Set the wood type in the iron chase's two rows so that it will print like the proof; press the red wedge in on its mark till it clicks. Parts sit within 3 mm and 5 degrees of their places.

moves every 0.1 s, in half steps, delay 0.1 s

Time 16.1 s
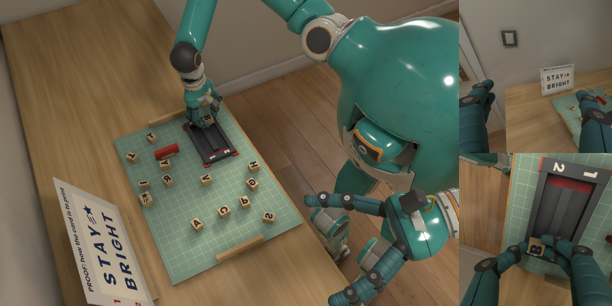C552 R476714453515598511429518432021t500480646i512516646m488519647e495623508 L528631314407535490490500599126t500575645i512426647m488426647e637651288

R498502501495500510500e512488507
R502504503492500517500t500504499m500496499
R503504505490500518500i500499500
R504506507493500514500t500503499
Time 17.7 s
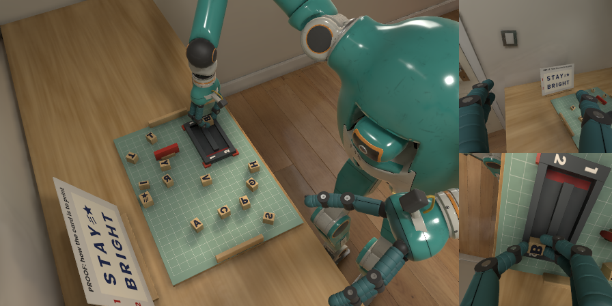C552 R476716455499600503428501431021t500480645i512516646m488519647e501615510 L528631314407535490490500599126t500575645i512426647m488426647e637651288

R500490500t500496500i500505500m500505500
R500480500t500492500i500510500m500508500
R500472500t500494500m500506500
R501468497500502500500
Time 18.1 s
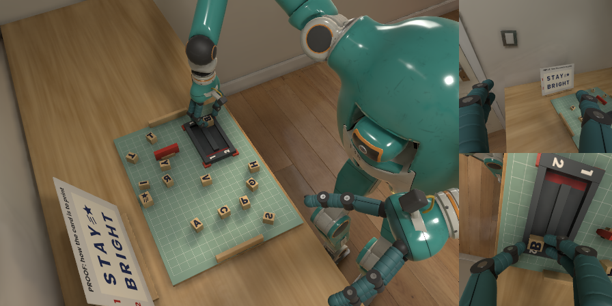C552 R476712455499600503428501431035t500473646i512524646m488526647e503613510 L528631314407535490490500599126t500575645i512426647m488426647e637651288

R493474485500510500500
R484484468500524500500
R471494440499546498500
R457500416497564499500
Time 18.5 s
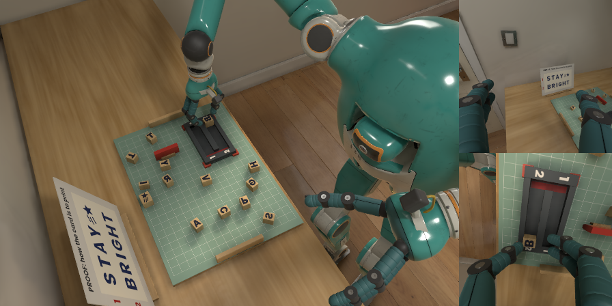C552 R473708447499600503416501446038t500472646i512527646m488528647e498619509 L528631314407535490490500599126t500575645i512426647m488426647e637651288

R449502400498578501500
R446500395498582501500e414636434
R444500391498584501500e427614409
R445500390498584501500e442586399
